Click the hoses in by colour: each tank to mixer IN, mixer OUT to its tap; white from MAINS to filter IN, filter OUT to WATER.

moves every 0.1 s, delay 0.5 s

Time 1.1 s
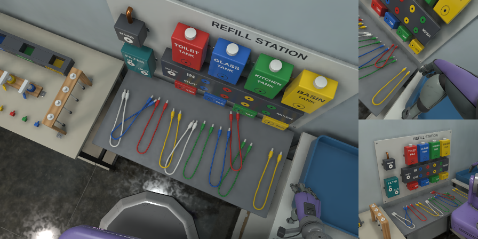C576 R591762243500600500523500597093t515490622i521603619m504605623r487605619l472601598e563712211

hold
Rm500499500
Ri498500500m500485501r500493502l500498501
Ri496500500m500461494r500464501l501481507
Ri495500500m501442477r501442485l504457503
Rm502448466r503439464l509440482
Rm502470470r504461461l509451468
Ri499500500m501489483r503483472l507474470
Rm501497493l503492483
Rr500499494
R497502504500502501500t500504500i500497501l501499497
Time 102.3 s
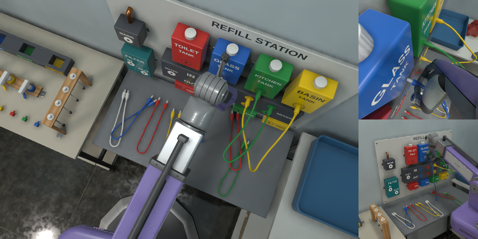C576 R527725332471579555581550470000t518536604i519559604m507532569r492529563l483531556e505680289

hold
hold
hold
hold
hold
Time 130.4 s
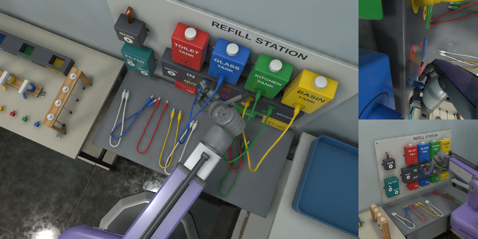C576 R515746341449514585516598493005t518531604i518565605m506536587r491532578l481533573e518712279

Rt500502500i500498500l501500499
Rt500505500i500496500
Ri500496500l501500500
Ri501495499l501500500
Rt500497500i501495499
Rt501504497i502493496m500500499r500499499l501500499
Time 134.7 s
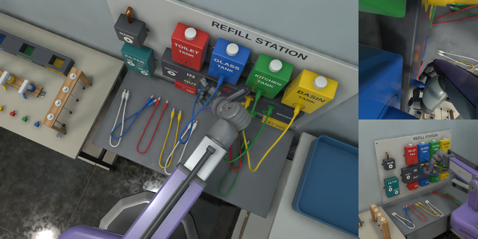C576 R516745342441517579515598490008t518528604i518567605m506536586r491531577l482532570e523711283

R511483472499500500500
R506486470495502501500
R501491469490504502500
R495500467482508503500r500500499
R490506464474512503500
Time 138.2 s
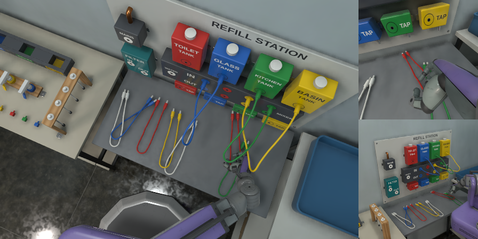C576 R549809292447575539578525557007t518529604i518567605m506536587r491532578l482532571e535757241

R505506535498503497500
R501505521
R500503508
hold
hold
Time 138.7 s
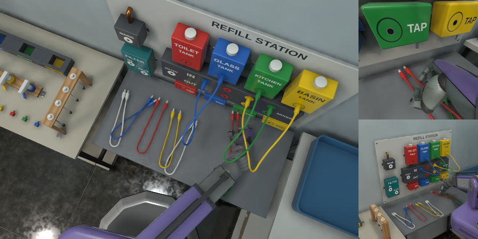C576 R557816321463583543588516544007t518529604i518567605m506536587r491532578l482532571e535762269

hold
R502502503
R505505507
R506510511
R505512512
R503510510
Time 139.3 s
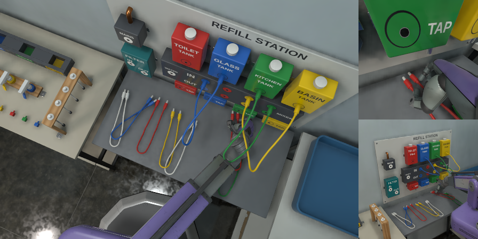C576 R557818327465583543589516543007t518529604i518567605m506536587r491532578l482532571e535764274

R502506506
R500503503
hold
hold
hold
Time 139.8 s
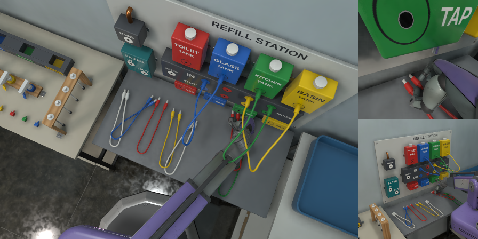C576 R560822331465583543589516543007t518530604i518567605m506536587r491532578l482532571e538768279

R499503502
Rt499500500
R499503503
Ri499501501r500500499
R499502503
hold
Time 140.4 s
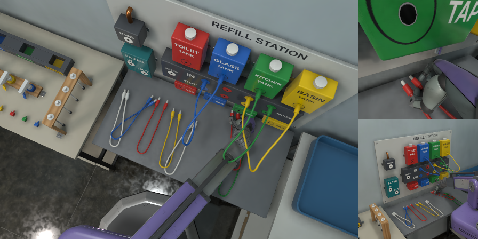C576 R560823332465583543589516543007t518529604i518566605m506536587r491531578l482532570e538769279

Ri499502501
Rt500499501
hold
Rt500503500i500497500
Rt500505500i500496500
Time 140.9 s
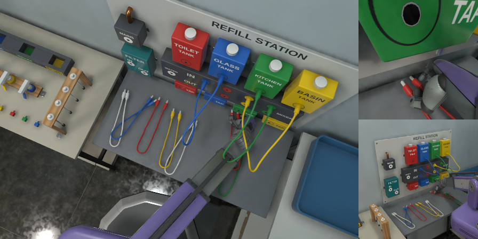C576 R560823333465583543589516543007t517529603i518566605m506536587r491531578l482532570e538769280

hold
Rt500503500i501495499
Rt501502498i501495497
Rt502514492i503485490m500499497r500499497l501500498
Rt503524485i505477482m500498496r500499496l501499496
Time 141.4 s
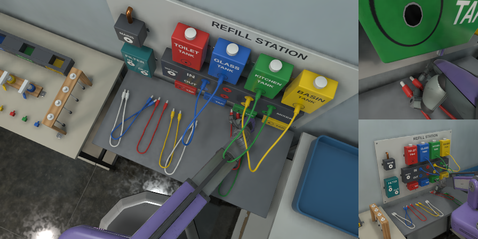C576 R560823333465583543589515543005t517530604i518565605m506536587r491531578l482532570e538769280

Rt504527483i505477481m500498496r500499496l502499496
R498500498t504527482m500498496r500499496l502499496
R498498494t505528479i505478481m500498496r500499496l502500496
R496493485500499500500m500499496r500499496l501499496
R493488473501497499500t504526479i505478482m501499496r500499496l501499496
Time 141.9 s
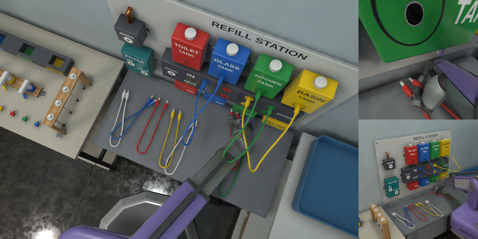C576 R560823333466584543589515543000t518534603i521558602m506535585r491531577l482532569e538769280

R487484460502494497500t503522483i504481485m501499496r500499496l500499496
R482485449503490497500t503518486i504484488m500499496r500499496l501500496
R478484443504487498500t502513491i502487492m500499496r500499496
R476481443504486501500t502516488i503485489m500499496r500500496l500501498
R476475446504485506500t503519486i504483487m500500496r500500496
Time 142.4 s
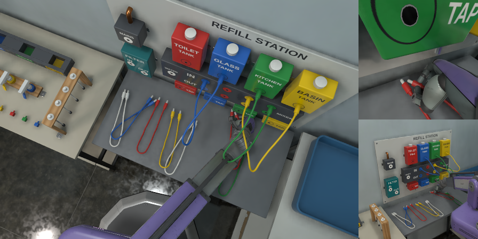C576 R559821328465584542588515544000t517536605i519558603m507533578r492529571l483530562e536766275

R476469450503485511500t503521483i503480484
R477463454502486516500t504524481i505479482m500501498r500500497
R478458458499487520500t505526478i506477479m500501498
R480455462494490524500t505527477i506476478
R483454465488494526500r500501498
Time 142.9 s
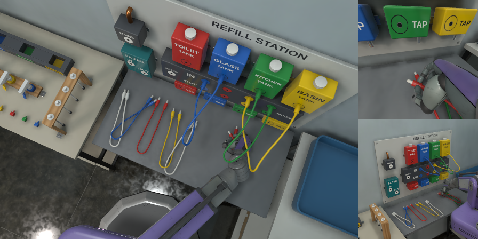C576 R549813303459582540579510560000t517536605i520558604m507531573r492528566l484531557e531759248

R487457468483499526500
R492461470479504524500
R496466472476508521500
R498469474474511518500
R499472478473513515500
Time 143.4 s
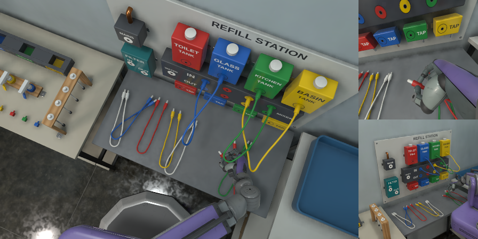C576 R537792282429565529560533573000t517536605i519558604m507532569r492528564l483531556e536744233

R498474482472515513500
R498476487472517510500
R497478493473518508500
R496479498473519505500
R495481503474520502500
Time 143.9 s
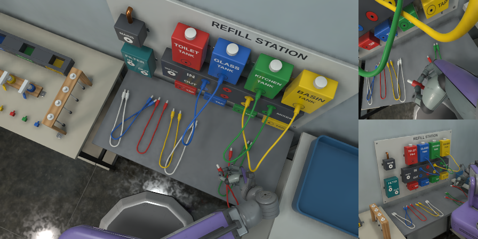C576 R533774267412544519548575546000t517536605i519558604m507532569r492529564l483531556e541728231

R493483509474521500500
R491485515475522498500
R488486521478523495500
R485486525480524492500
R482486530482524489500
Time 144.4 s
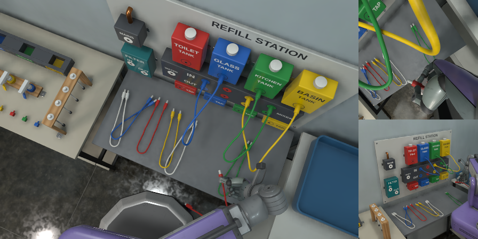C576 R531763263414542527542590493000t517536605i519558604m507532569r492529564l483531556e539715237

R480486534484524487500
R480484539487524485500
R482481543491522484500
R489480548498514483500
R499482551506503484500
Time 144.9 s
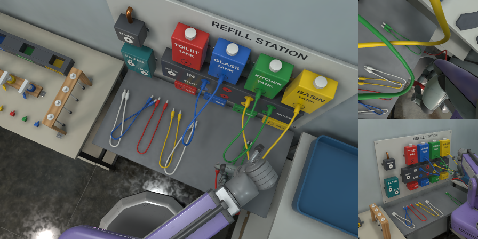C576 R526756273432562538535574443000t517536605i519558604m507532569r492529564l483531556e526705253

R510488550512491486500
R517494547516481488500
R521499543518476490500
R520502540519475491500
R519503536517478492500
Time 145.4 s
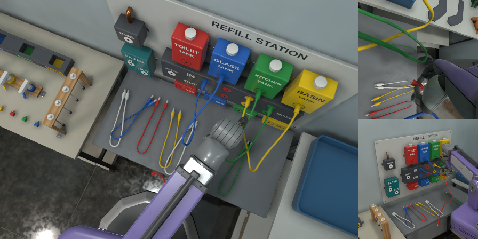C576 R519748294466583545531555422000t518536606i519558604m507532569r492529564l483531556e509695273

R517504533513483494500
R514503526509489496500
R510501517
R505500508
R502500502t502525478i506478480
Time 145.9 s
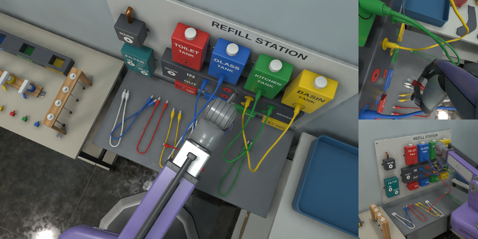C576 R527746318464575555563563455000t519536606i519557603m507532569r492529564l483531556e512696280

Rt502522482i505480484r500500498l501500499
Rt501518486i504484488m500499498r500499497
Rt500513490i503488492m500499499
Rr500500499
Rm500500501l500500501
